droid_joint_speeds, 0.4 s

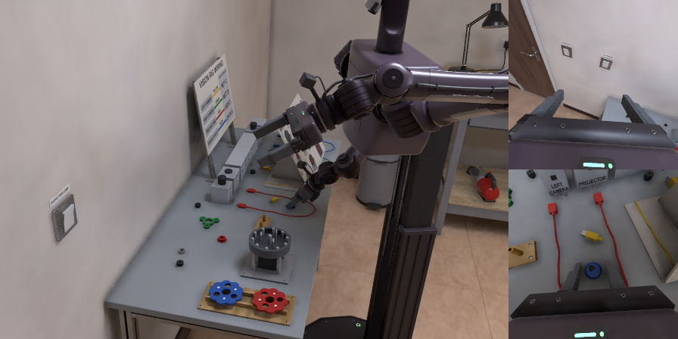R joints -51 23 -20 107 40 -25 -144, 216 -308 18, 53 -34 -78, -54 -84 0, 43. L joints 52 134 -37 133 -27 11 -54, 454 402 603, 86 -8 -50, -6 -100 5, 110. Torso joints 878. Base. Camera 608 1370 1069, -13 -87 -47, -99 13 3

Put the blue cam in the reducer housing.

[0.00, -0.01, -0.01, 0.00, 0.01, 0.00, -0.01, 0.97, 0.00, 0.00, 0.00, 0.00, 0.00, 0.00, 0.00, 0.00, 0.000, 0.000, 0.000, 0.000]
